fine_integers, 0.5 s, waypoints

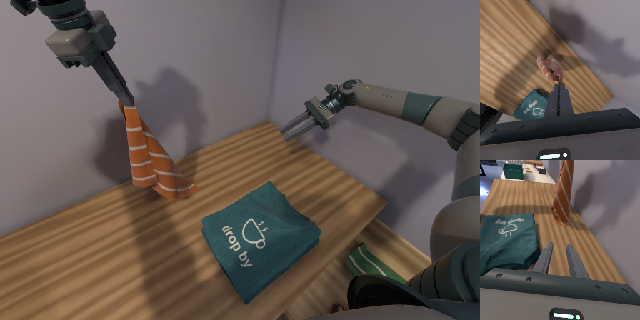R 629 -370 1042, 10 82 -57, 100 -9 4, 35. L 651 109 1255, 16 -12 -98, 92 -35 19, 2. Base. Head -18 45. Camera 133 -27 1486, 67 -22 -71, -31 -95 0
62886,-37034,104237,-17165,-16013,-9431,3484,65110,10884,125470,24327,16718,920,231,0,0,0,-3149,7853

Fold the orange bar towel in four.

62924,-37001,109913,-17159,-16015,-9426,3484,65151,10822,131253,24305,16738,924,0,2,-4,-2,-3123,7864
